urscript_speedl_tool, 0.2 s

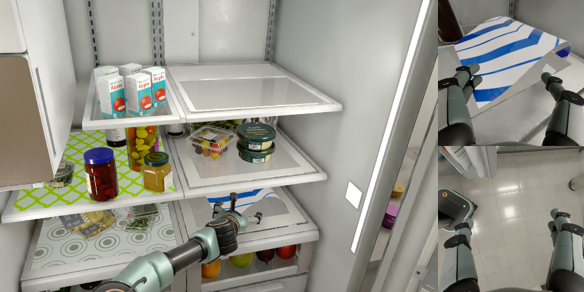R 803 556 56, 15 92 37, 97 -21 12, 126, tips 0 -75 146, 12 74 147, -12 74 147. L 84 653 823, 25 38 89, 96 0 -27, 104, tips 0 61 146, 12 -60 147, -12 -59 147. Camera 1696, 2 46 89, 100 -4 0

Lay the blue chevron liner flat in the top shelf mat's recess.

speedl(in_tool([0.000, 0.000, 0.000, 0.00, 0.00, 0.00]), a=5) # right
rq_move(0) # right
set_thumb([0.000, 0.000, 0.000]) # right
set_index([0.000, 0.000, 0.000]) # right
set_middle([0.000, 0.000, 0.000]) # right
speedl(in_tool([0.000, 0.000, 0.000, 0.00, 0.00, 0.00]), a=5) # left
rq_move(50) # left
set_thumb([0.000, 0.000, 0.000]) # left
set_index([0.000, 0.000, 0.000]) # left
set_middle([0.000, -0.005, -0.002]) # left
